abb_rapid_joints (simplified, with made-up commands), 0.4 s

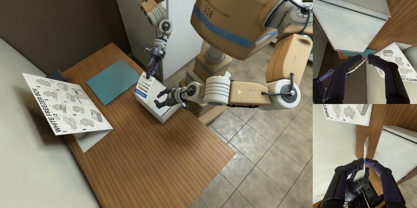R joints 73 18 -77 105 -43 -55 -67, 520 19 1019, 74 45 -49, -47 -18 -87, 0, tips 0 -7 145, 0 5 146. L joints 73 35 -61 82 -63 -3 -22, 543 131 981, 35 -62 -70, 87 50 0, 12, tips 0 15 146, 0 -14 147. Torso joints 508. Base. Camera 690 429 1574, -19 -42 -89, -84 54 -8
T_ROB_R: MoveAbsJ [73.2,17.5,-76.7,104.8,-42.8,-55.0,-67.3], v10, fine, tool0;
T_ROB_R: g_MoveTo 0.0;
T_ROB_R: Set_thumb [0.0,-7.2,145.4];
T_ROB_R: Set_index [0.0,4.6,145.9];
T_ROB_L: MoveAbsJ [72.6,34.5,-60.6,81.7,-62.7,-2.7,-22.5], v10, fine, tool0;
T_ROB_L: g_MoveTo 12.4;
T_ROB_L: Set_thumb [0.0,14.8,146.3];
T_ROB_L: Set_index [0.0,-14.2,146.5];
Set_torso [507.5];
Set_base [0.0,0.0,0.0];

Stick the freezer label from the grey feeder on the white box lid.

T_ROB_R: MoveAbsJ [73.2,17.7,-76.8,104.9,-42.7,-54.9,-67.4], v60, fine, tool0;
T_ROB_R: Set_thumb [0.0,2.6,140.6];
T_ROB_R: Set_index [0.0,-7.7,139.9];
T_ROB_L: MoveAbsJ [72.6,34.3,-60.7,81.6,-62.7,-2.8,-22.4], v30, fine, tool0;
T_ROB_L: g_MoveTo 12.5;
T_ROB_L: Set_index [0.0,-14.5,147.1];
Set_base [-16.6,79.7,-7.3];
